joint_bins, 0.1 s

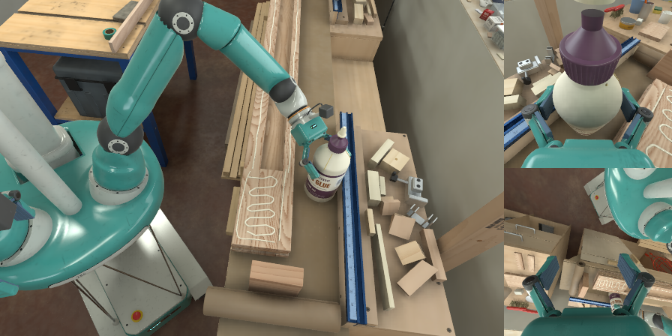R joints -46 16 79 -14 99 163, 350 -28 304, 0 0 -100, -89 46 0, 96. L joints 60 12 108 84 47 -132, 455 563 120, 90 -3 -42, -4 -100 0, 96. Torso joints 536. Camera 659 124 724, -44 38 -82, 62 78 3

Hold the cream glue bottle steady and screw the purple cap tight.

128 128 128 128 128 128 255 130 126 130 127 130 128 254 128
